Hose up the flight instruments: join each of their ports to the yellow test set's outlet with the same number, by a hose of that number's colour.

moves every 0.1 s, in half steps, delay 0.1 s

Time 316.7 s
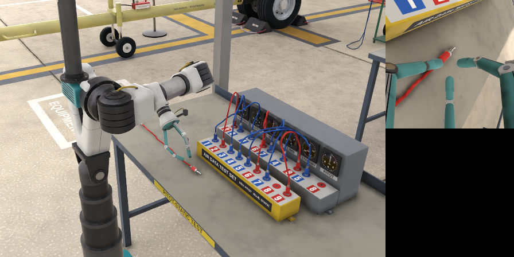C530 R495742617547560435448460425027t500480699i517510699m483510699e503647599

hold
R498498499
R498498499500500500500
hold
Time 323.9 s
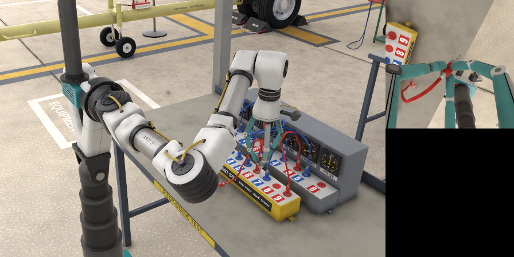C530 R552672506500600500411500454011t500487698i508504699m487508699e499640444

R532478418500520500500
R547470378500528500500
R555466353500534500500e445458471
R559464344501536498500e455454478
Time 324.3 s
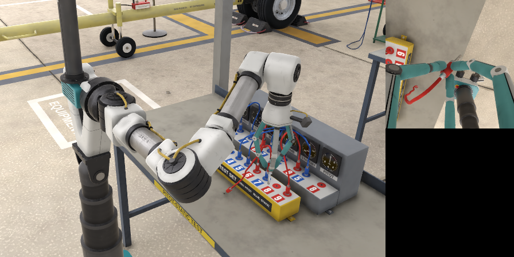C530 R557670492499600500407499464011t500487698i508504699m487508699e495638441

R562462343499538497500e472454488
R567468346499542497500t500506498i497499499m509493496e487458498
R576480350500550496500t500507498i496498499m510492496e501454507
R576508392504554493500i496498498e496444509
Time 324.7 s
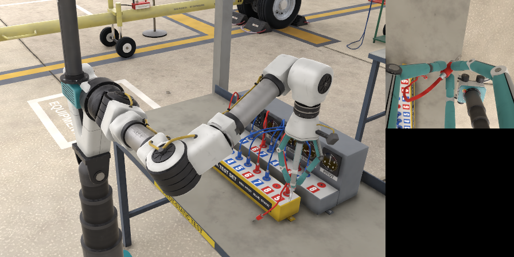C530 R570664463499600501401499489011t500487698i508504699m488508699e489629439

R565544472511556487500m510491495e485448504
R548576555515550483500
R529592613516542481500i496498499
R515596637518532482500
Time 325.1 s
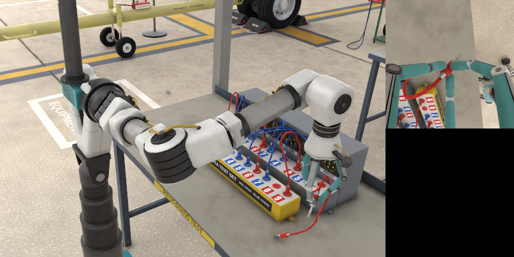C530 R580672462506600506401505516011t500487699i508504698m488508699e488623439

R508596647518524482500
R505594648520518483500
R507594648521516481500
R511592648522512482500
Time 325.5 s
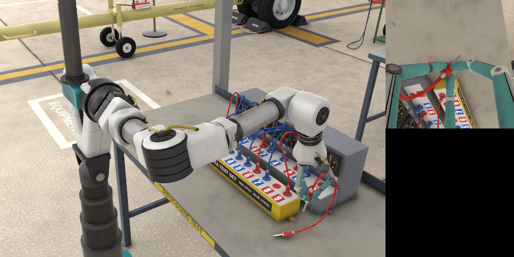C530 R584690489519597515406513532011t500487699i508503698m488508699e486624439

R518590648521510481500t499508497i496499499
R530586647520506483500
R544580645518504482500
R561572642518502482500t500506498i498499499m507492496
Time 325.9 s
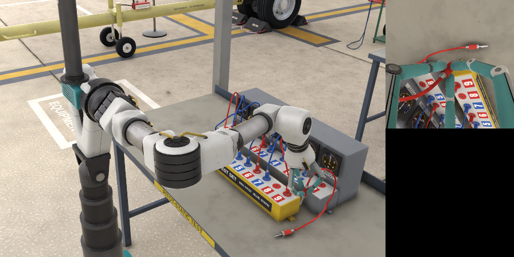C530 R588703511528593522409518537011t500488698i508504698m488508699e491628440

R577564637515500483500t500505499i498500500m506493498
R594554629512500484500
R611542622511500487500
R610534619508500488500t500506498i498499499m508493496
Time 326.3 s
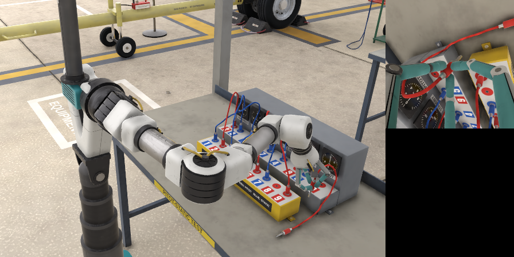C530 R603714533536589530411523539011t500487699i508504699m487508699e506645449

R593526620t500507498i497498499m509492496e577598610
R564520605t500508497i496498498m510491495
R532508570i496498499
Rt500505498i499500499m506493497
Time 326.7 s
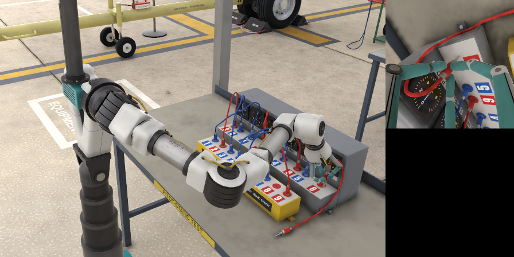C530 R618719552539586532412525540010t500488698i507504698m488508699e520663466

R500496509502500496500t500504499i499500500
hold
hold
hold
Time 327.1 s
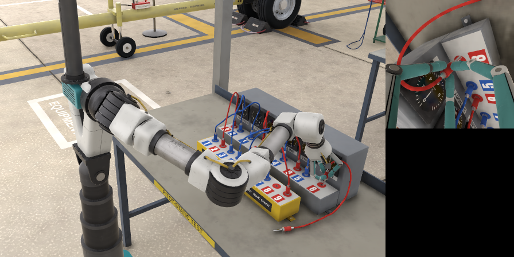C530 R619719554540586533412526540011t500487699i508504699m487508699e522665470

hold
hold
hold
R496496498
hold
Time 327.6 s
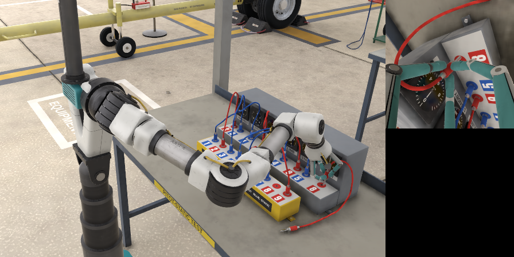C530 R619719554540586533412526540011t500487699i508504699m487508699e521665469

hold
hold
R497504530
R496508554
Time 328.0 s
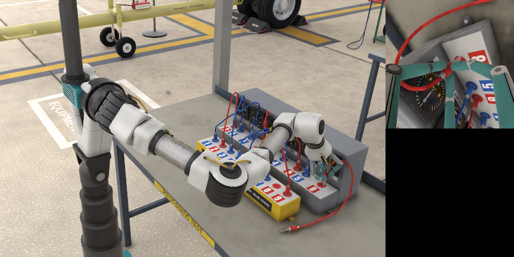C530 R619719554540586533412526540011t500487699i508504699m487508699e522665470

R496508554
R497504534
hold
hold
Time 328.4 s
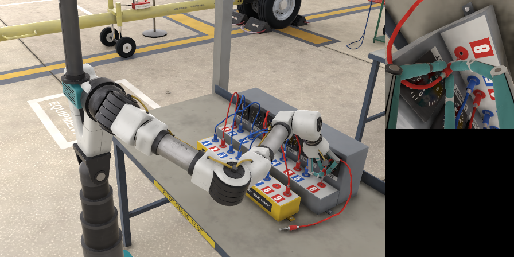C530 R619721561540586533412525540011t500487699i507504699m487507699e524667474

hold
hold
hold
R497498501498500499500
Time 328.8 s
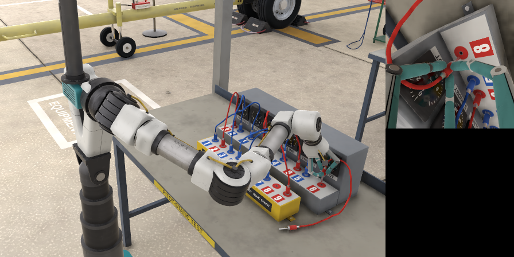C530 R619721561540586533412526540011t500487699i507504699m487507699e524668474

R496506503492500494500
R495512506487502487500
R495512506
R496506504493500492500
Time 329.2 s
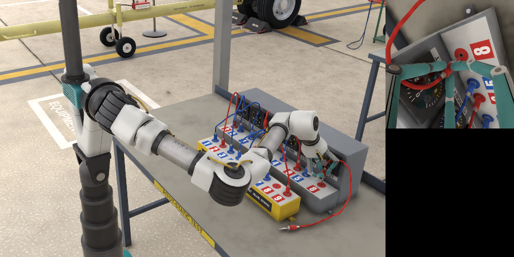C530 R619722561543586529413531539011t500487699i507504699m487507699e524668475

hold
hold
hold
hold
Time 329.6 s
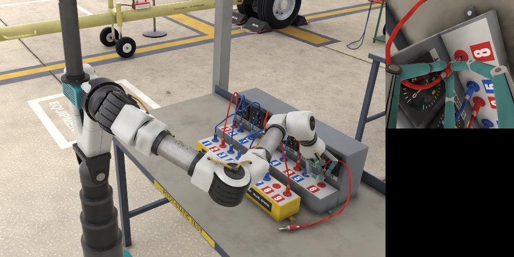C530 R619723561545585527414533538011t500487699i507504699m487507699e524669475

hold
hold
R496496503
hold
hold
Ri499498499m507495497
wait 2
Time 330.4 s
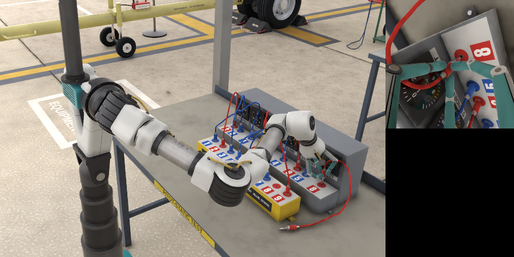C530 R619723562545585527414533538011t500487699i507504698m487508699e524669475

R496502500
R496508498
R495514497i499500500m507494497
R496516498
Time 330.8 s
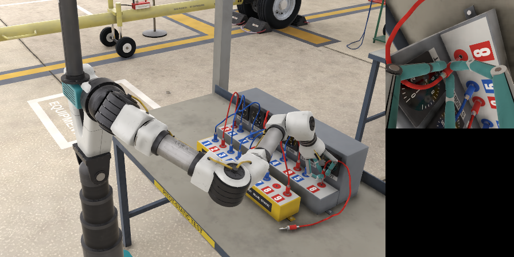C530 R619724562545585527414533538011t500487699i508503698m488508699e524669475

hold
hold
R497500501
hold
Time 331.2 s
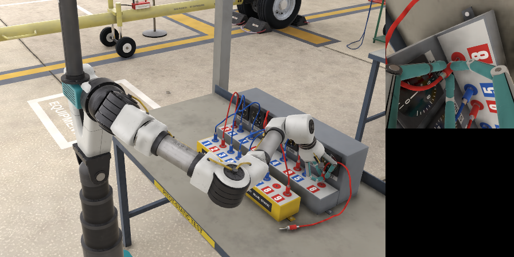C530 R619726561545585527414533538011t500487699i508503698m488508699e523670475

hold
hold
Rt500504499i499500500m505495498
R497496501499502502500t500501500m502498500
R500494504501504507500t500499500i501500500m499500500
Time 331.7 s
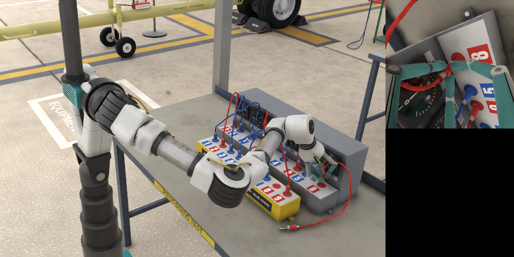C530 R619726561545585527414533538011t500487699i508504699m487508699e523670475

R505492507500506513500t500499500i502501500m499501500
R509492509502506519500t500499500
R509490509501506521500
hold
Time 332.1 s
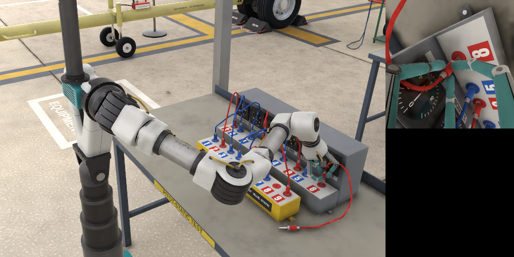C530 R620726562539588526413526541015t500485699i509505699m486509699e525670478

R500492504
Rm501499500
Rm502499500
hold
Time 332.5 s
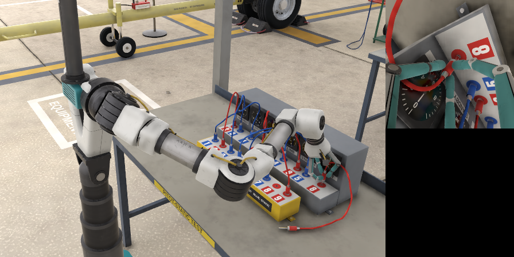C530 R620725563535590526412522542015t500485699i510505699m486509699e527670482

hold
R500498504t500504500i501502500m503497500
R504498506
R504498506t500501500i498500500m501499500
Rt500503498i491495497m506496497
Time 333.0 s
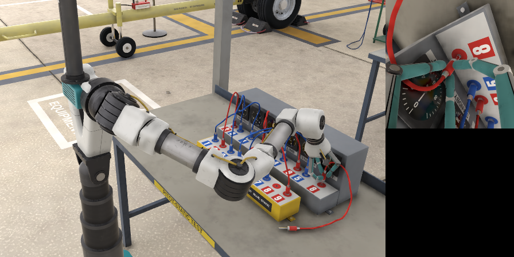C530 R621725563535590526412522542014t500487700i512506699m488508700e527670483

Rt500507497i485491495m511493495
hold
Ri487493496m510495497
hold
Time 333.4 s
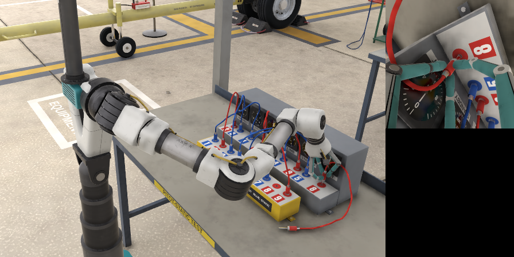C530 R621726563535590526412522542013t500487699i511506699m489507699e528670483

R496496500
R494496499m510495496
hold
hold
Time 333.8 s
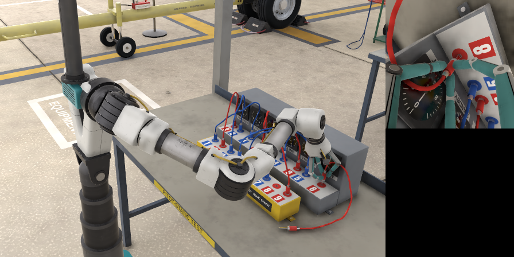C530 R621725563535590526412522542013t500487699i511506699m489507699e528670483

R496496498t500504498i492496497m506498497
hold
Rt500504499i490495497
hold
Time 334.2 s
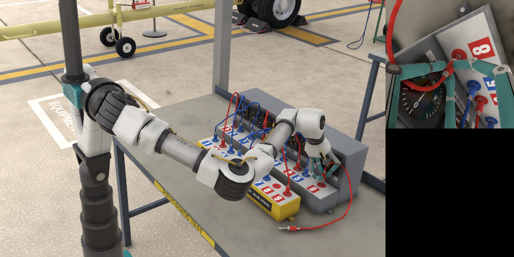C530 R621725563535590526412522542013t500487698i511505699m489508699e527670482

Rt500506499i488493496m509496497
R494500499t500511496i482490492m516493494
R492502498t500514495i479488491m519491493
R492506498
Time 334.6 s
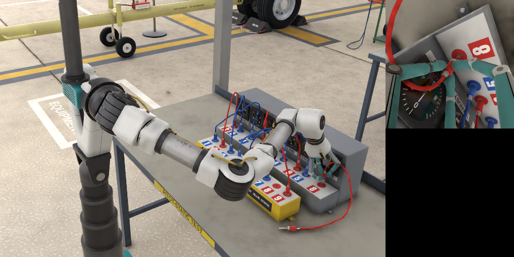C530 R621725563535590526412522542012t500487699i510505699m489508698e527670482

R496510500
R497516501i479489491m518490493
R499518502t501515494i477488489m521489491
R498522504t501518493i474486487m524487489
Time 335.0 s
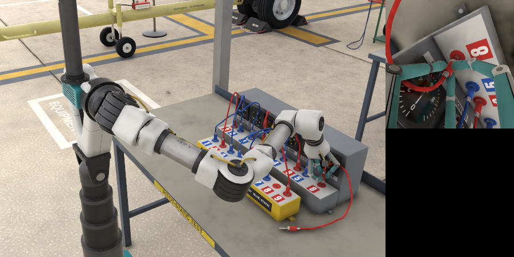C530 R620726562535590526412522542011t500488698i510504698m490507698e527670482

R498522504t501520492i472485486m527486488
hold
Ri473485487
Rt501519492m527486487
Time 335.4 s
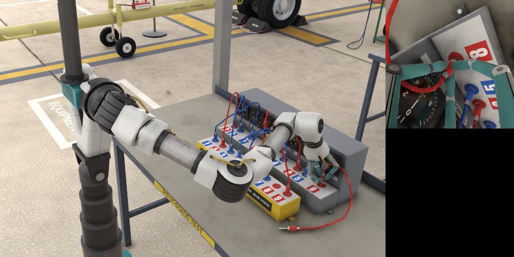C530 R620728562536590526412522542010t500488698i509504698m490507698e527671482

hold
hold
R501504503498500504500t500510497i486492495m514493495
R501496503496502507500t500500501i500500501m500500501
R502486505493502510500t500499500i501501500m499501500
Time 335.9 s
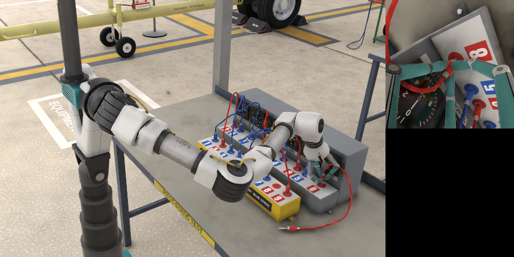C530 R620728562535590526412522542011t500488698i509504698m490508698e527671482

R501474507493502510500t500499500i501501500m499501500
R501464507491502509500t500498499i501501499m498500499
R500458504494502508500
R498468504495502506500t500499500
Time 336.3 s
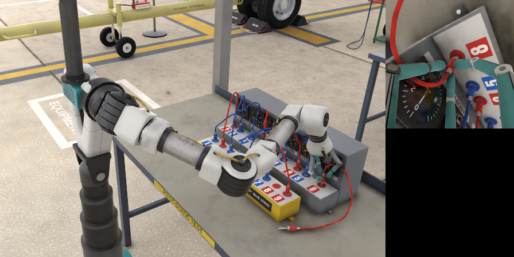C530 R621725563530593522411518543016t500486698i513507699m488509698e529670487

Rt500501500
Rt500499501i501501501m499500501
Rt500497501i503502501m498500501
Rt500496502i503502501
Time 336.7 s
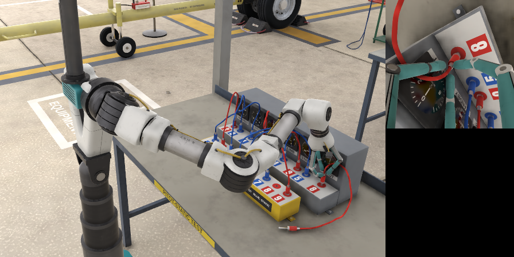C530 R621723563528594520411517543017t500486698i513507698m486509699e531669490

Rt500496502
Rt500496501m499500500
Rt500504500i497499500m503498500
R498498499t500506500i497498501
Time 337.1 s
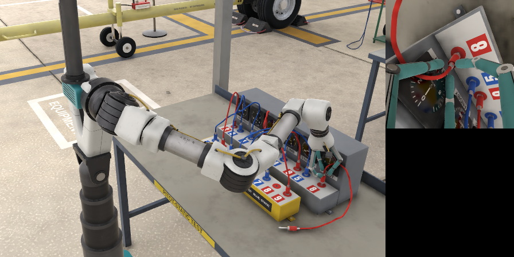C530 R621722563528594520411517543021t500483700i515508699m485508699e531669489

Ri497498501
Rt500505500i496498501m503498501
Rt500506500i495497500m503498501
Rt500506499i495497499m504498500
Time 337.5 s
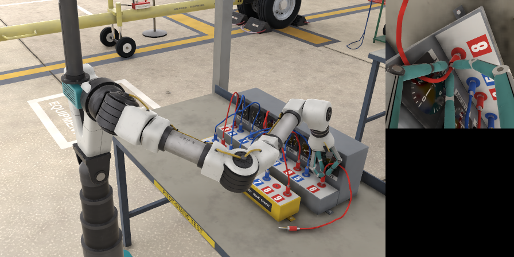C530 R621723563528594520411517543011t500490700i511506700m489506700e531669489

Rt500506499i499500499m505497499
Rt500501500m505497500
R496500503t500502500i497498499m501499500
R495506502t500509496i487492495m511493495
R496516500t500511496i485491495m512493494
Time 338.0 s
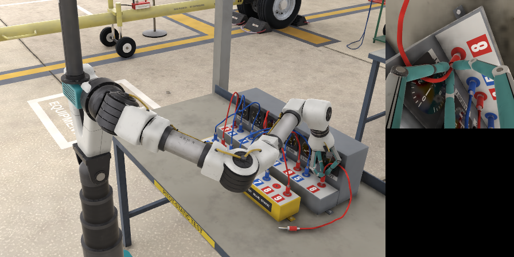C530 R621723563528594520411517543006t500493700i510506700m492504700e531669490

R497528501t500512495i485491494m514492494
R497540501t500513495i484491494m515492494
R497552501t500514495i483491494m516491493
R497558501t500515494i483490493m518491492
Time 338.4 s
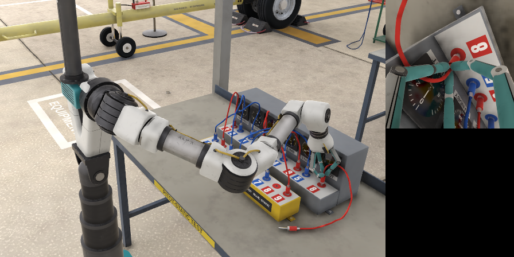C530 R621724563529594520412518543003t500493699i508504698m492503699e531669489

R499548502t500517494i481490493m519491492
R498532504t500518493i480489493m521490491
R498516504i480488492m522490490
R498508504t500520492i478488491m524489489
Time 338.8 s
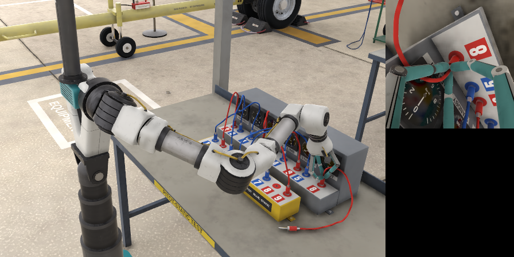C530 R620726563529594520412518543003t500493699i507504697m492502699e530671489

R498506504t500521491i477487490m525488488
Rt500522491i476486490m526487488
Rt500523491i474485489m527486487
Rt500524490i473484488m529486486
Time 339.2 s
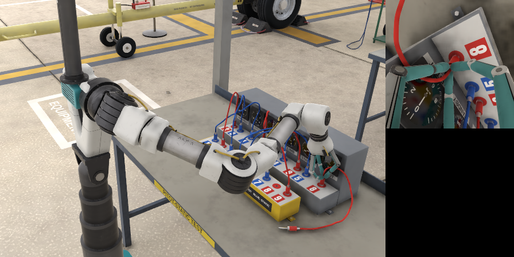C530 R621726563528594520411517543003t500493699i507504698m492502699e530670490

Rt500525489i472483486m530485485
hold
R498504504t500516493i480488491m521490490
R496498503t500500498i497498498m504500497
R497494501t500489500i509505501m492507500
